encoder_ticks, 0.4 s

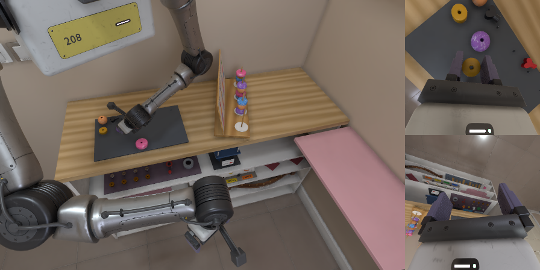R joints 43 14 -63 82 44 -93 55, 506 -44 1081, 0 0 -100, 0 -100 0, 94. L joints -5 26 -89 99 40 -68 89, -105 35 918, -65 -16 -74, -24 97 0, 37. Torso joints 662. Base. Camera 631 -195 1679, -46 45 -76, 69 73 1
2538,2209,1333,2983,2544,989,2677,94,1996,2338,1034,3173,2502,1275,3064,37,662,0,0,2048

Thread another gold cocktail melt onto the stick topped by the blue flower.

2538,2208,1332,2981,2544,990,2677,94,2019,2555,1088,3365,2576,1295,3049,34,663,0,0,2048
